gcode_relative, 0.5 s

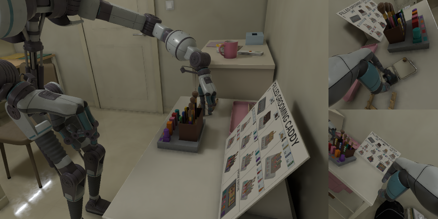R 491 -402 213, 22 5 -97, 95 20 22, 13, tips 21 34 153, 23 82 155, 9 55 93. L 716 230 23, 0 -1 -100, -60 80 0, 29, tips 21 -23 153, 22 -91 155, 9 -54 83. Base. Camera 864 -794 528, -31 84 -44, 95 31 -7

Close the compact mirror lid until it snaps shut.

T1 G91 G1 X0.0 Y0.0 Z0.0 A0.0 B0.0 C0.0 S13.6
T2 G91 G1 X17.7 Y-25.5 Z2.6 A-0.1 B0.1 C-12.3 S14.9
T2 M100 (middle) 0.0 -2.0 -4.0
